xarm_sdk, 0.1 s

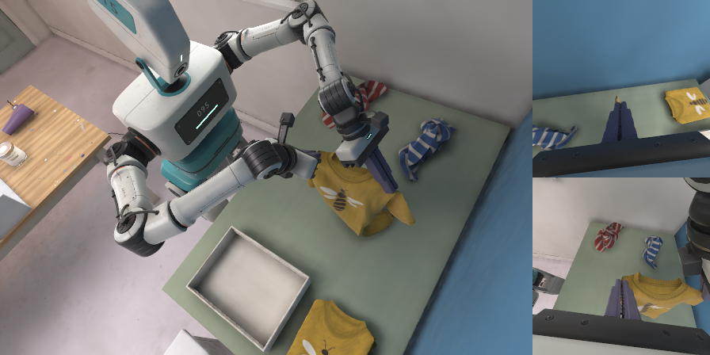R 488 47 296, 1 62 -79, 100 -1 1, 3. L 691 59 294, 61 -11 -78, -5 -99 11, 3. Base. Camera 770 -321 1004, -43 30 -85, 80 57 -20
right.set_servo_cartesian([487.8, 46.9, 296.1, 179.5, -38.2, 89.9])
right.set_gripper_position(23)
left.set_servo_cartesian([690.7, 58.9, 294.5, 172.1, -37.8, 2.3])
left.set_gripper_position(18)
base.move(0.0, 0.0, 0.0)

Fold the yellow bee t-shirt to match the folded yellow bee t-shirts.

right.set_servo_cartesian([479.6, 30.4, 321.1, 179.7, -38.2, 89.9])
right.set_gripper_position(12)
left.set_servo_cartesian([682.2, 42.7, 319.3, 170.5, -38.8, 2.7])
left.set_gripper_position(28)
base.move(-0.2, -0.1, 0.0)
